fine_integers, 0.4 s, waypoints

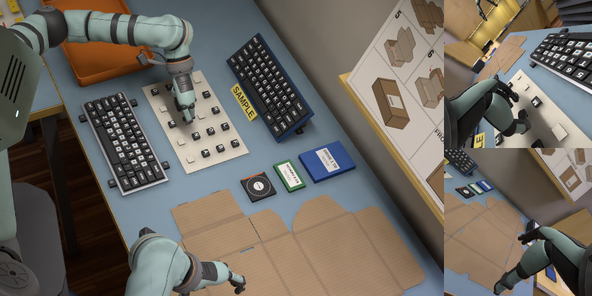R 445 -260 202, 0 0 -100, 100 0 0, 81, tips 13 -10 103, 18 89 104, 3 90 105. L 526 266 31, 0 -1 -100, -17 98 -1, 11, tips 14 -23 90, 14 -57 92, 5 -37 62. Base. Camera 238 -795 1393, 21 56 -80, 96 -26 7
44534,-25971,20237,-22202,-22187,41,8060,1259,-1033,10330,1784,8897,10428,338,8962,10529,52642,26605,3064,2748,-31262,94,1147,1414,-2254,9027,1426,-5662,9161,542,-3659,6176,0,0,0

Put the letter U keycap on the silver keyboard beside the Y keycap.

44524,-25980,20228,-22191,-22182,36,8060,1258,-1031,10331,1785,8896,10429,337,8961,10529,54162,26987,984,2803,-31344,23,1145,1420,-2273,9026,1392,-5663,9156,543,-3677,6156,-2,-9,-2
